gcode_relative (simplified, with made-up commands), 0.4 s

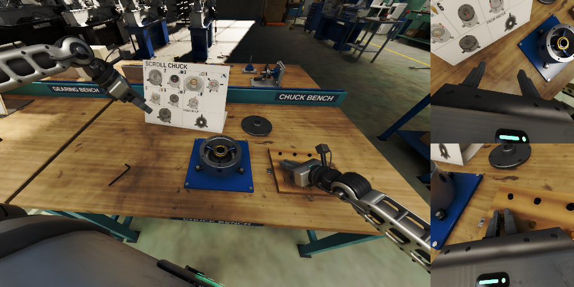R 508 -126 35, 61 55 -57, 67 -74 0, 11. L 468 415 208, 40 -30 -86, -61 -80 0, 70. Base. Head 19 47. Camera 115 26 493, 65 22 -73, 32 -95 0

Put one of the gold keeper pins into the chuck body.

T1 G91 G1 X-1.8 Y14.8 Z42.4 A0.0 B0.0 C0.8 S0.0
